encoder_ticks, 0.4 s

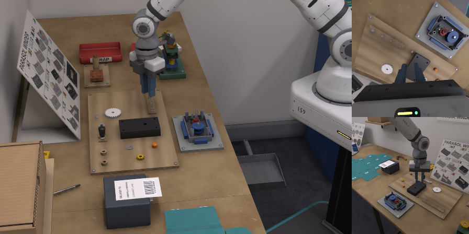R joints 45 43 96 0 42 -52, 460 -403 114, -1 1 -100, -13 99 1, 21. Torso joints 525. Base. Camera 1316 889 1020, -50 -67 -54, -80 60 0
2561,2535,3144,2043,2521,1453,21,525,0,0,2048

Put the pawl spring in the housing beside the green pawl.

2555,2651,2918,2047,2629,919,21,525,0,0,2048
